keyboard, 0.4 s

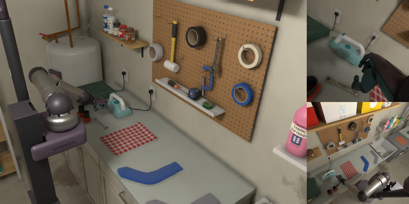R -360 1050 1728, 3 97 26, 77 -19 61, 16, tips 17 26 106, 17 69 107, 6 43 74, -10 41 66, -21 39 59. Camera 1183, 1 50 87, 100 -2 0

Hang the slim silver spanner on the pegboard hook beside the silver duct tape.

> f65 w2 k11 j1
